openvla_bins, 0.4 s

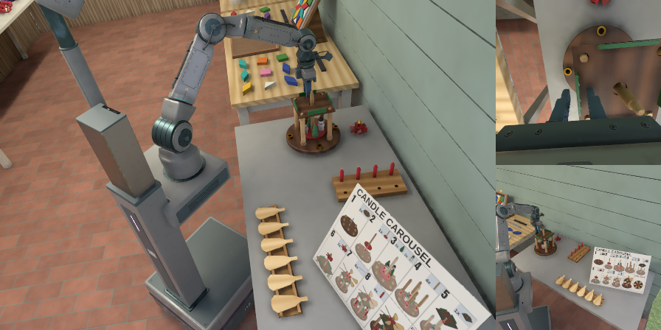R 244 -299 1508, 14 73 67, 14 66 -74, 26. Base. Camera 1027, -14 -73 -67

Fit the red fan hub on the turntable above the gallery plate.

136 111 111 127 123 120 61 128 128 128
